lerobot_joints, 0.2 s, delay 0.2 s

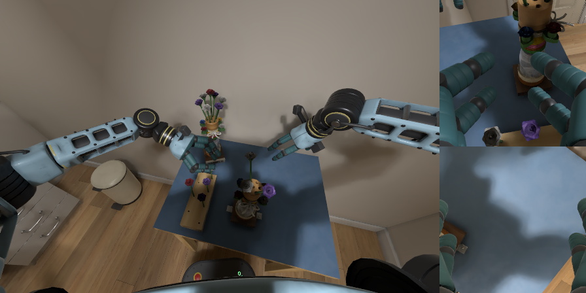R joints 119 74 -124 125 -98 66 -53, 452 -270 221, 30 8 -95, 26 -97 0, 112, tips 18 -65 131, 19 65 131, -19 64 131, -19 -65 131. L joints 72 43 -87 95 141 -61 0, 409 -3 233, -36 -82 -44, -89 44 -9, 30, tips 19 23 131, 19 -23 131, -19 -23 132, -19 23 131. Torso joints 755. Base. Camera 130 -6 650, 63 -5 -78, -7 -100 0
{"right_j1.pos": 119.4, "right_j2.pos": 73.9, "right_j3.pos": -123.9, "right_j4.pos": 125.1, "right_j5.pos": -97.7, "right_j6.pos": 66.4, "right_j7.pos": -53.4, "right_grip.pos": 100, "right_thumb_x.pos": 18.1, "right_thumb_y.pos": -64.6, "right_thumb_z.pos": 131.4, "right_index_x.pos": 18.6, "right_index_y.pos": 64.6, "right_index_z.pos": 131.3, "right_middle_x.pos": -18.6, "right_middle_y.pos": 64.5, "right_middle_z.pos": 131.2, "right_ring_x.pos": -18.6, "right_ring_y.pos": -64.9, "right_ring_z.pos": 131.0, "left_j1.pos": 72.5, "left_j2.pos": 42.5, "left_j3.pos": -86.9, "left_j4.pos": 94.5, "left_j5.pos": 140.7, "left_j6.pos": -60.7, "left_j7.pos": -0.2, "left_grip.pos": 27, "left_thumb_x.pos": 18.8, "left_thumb_y.pos": 22.9, "left_thumb_z.pos": 131.2, "left_index_x.pos": 18.6, "left_index_y.pos": -23.2, "left_index_z.pos": 131.1, "left_middle_x.pos": -18.6, "left_middle_y.pos": -23.1, "left_middle_z.pos": 131.7, "left_ring_x.pos": -18.6, "left_ring_y.pos": 23.2, "left_ring_z.pos": 130.6, "t1.pos": 755.4, "forward.pos": 0.0, "left.pos": 0.0, "turn_left.pos": 0.0}

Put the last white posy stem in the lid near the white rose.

{"right_j1.pos": 119.4, "right_j2.pos": 73.9, "right_j3.pos": -123.9, "right_j4.pos": 125.2, "right_j5.pos": -97.7, "right_j6.pos": 66.4, "right_j7.pos": -53.4, "right_grip.pos": 100, "right_thumb_x.pos": 18.2, "right_thumb_y.pos": -64.6, "right_thumb_z.pos": 131.5, "right_index_x.pos": 18.6, "right_index_y.pos": 65.4, "right_index_z.pos": 131.3, "right_middle_x.pos": -18.6, "right_middle_y.pos": 65.2, "right_middle_z.pos": 131.3, "right_ring_x.pos": -18.6, "right_ring_y.pos": -65.1, "right_ring_z.pos": 131.1, "left_j1.pos": 69.1, "left_j2.pos": 35.4, "left_j3.pos": -88.6, "left_j4.pos": 74.5, "left_j5.pos": 141.5, "left_j6.pos": -66.9, "left_j7.pos": -5.7, "left_grip.pos": 27, "left_thumb_x.pos": 18.8, "left_thumb_y.pos": 23.7, "left_thumb_z.pos": 131.3, "left_index_x.pos": 18.6, "left_index_y.pos": -23.8, "left_index_z.pos": 131.1, "left_middle_x.pos": -18.6, "left_middle_y.pos": -23.0, "left_middle_z.pos": 131.7, "left_ring_x.pos": -18.6, "left_ring_y.pos": 23.5, "left_ring_z.pos": 130.6, "t1.pos": 755.5, "forward.pos": -0.1, "left.pos": 0.0, "turn_left.pos": 0.0}
